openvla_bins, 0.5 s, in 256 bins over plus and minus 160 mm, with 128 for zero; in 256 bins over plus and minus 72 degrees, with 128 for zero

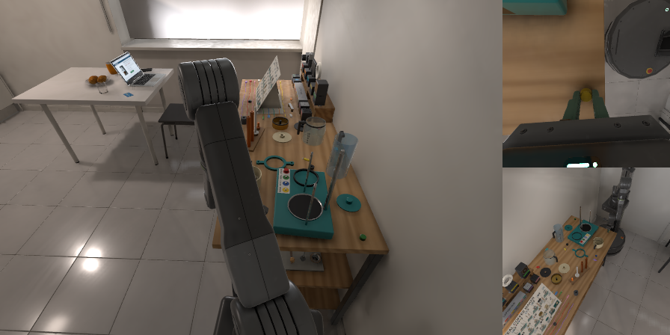R -44 244 888, 0 76 65, -3 64 -76, 21. Base. Camera 780, 0 -77 -64

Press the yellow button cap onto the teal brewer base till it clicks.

172 72 141 128 130 130 0 128 128 128
